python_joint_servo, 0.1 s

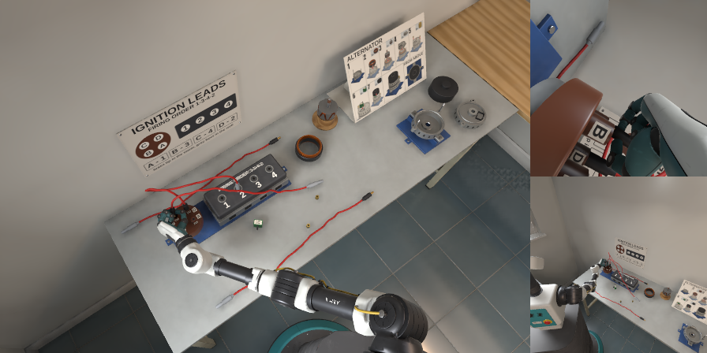R joints 41 8 31 -99 -33 27, 696 -412 154, 24 -96 -14, 97 24 0, 3, tips 18 33 106, 19 58 108, 7 45 62, -10 43 56, -22 42 50. Torso joints 450. Base. Camera 272 -46 1374, 11 -41 -90, -97 -25 -1
arm.servo_j([0.724, 0.135, 0.548, -1.730, -0.578, 0.464])
arm.gripper.move(0.003)
arm.move_thumb(0.018, 0.033, 0.106)
arm.move_index(0.019, 0.058, 0.108)
arm.move_middle(0.007, 0.045, 0.062)
arm.move_ring(-0.010, 0.043, 0.056)
arm.move_little(-0.022, 0.042, 0.050)
torso.move(0.450)
base.move(0.000, 0.000, 0.000)

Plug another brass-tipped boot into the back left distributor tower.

arm.servo_j([0.720, 0.129, 0.554, -1.726, -0.583, 0.455])
arm.gripper.move(0.000)
arm.move_thumb(0.020, 0.050, 0.097)
arm.move_index(0.022, 0.039, 0.095)
arm.move_little(-0.021, 0.041, 0.051)
base.move(0.000, 0.000, -0.001)
